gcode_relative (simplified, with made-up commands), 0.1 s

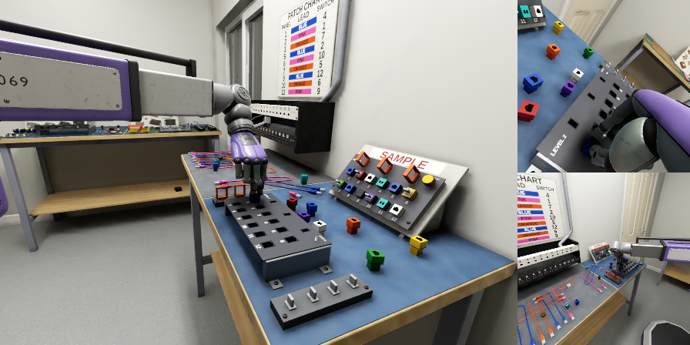R 582 261 75, 0 0 -100, 15 -99 0, 5, tips 16 37 122, 23 59 122, 7 54 123, -8 32 78, -19 32 70. Base. Camera 456 -275 285, 23 93 -29, 97 -24 2

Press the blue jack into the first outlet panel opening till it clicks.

G91 G1 X-0.1 Y0.0 Z-1.3 A0.0 B0.0 C0.0 S0.0
M100 (thumb) -0.5 1.2 0.0
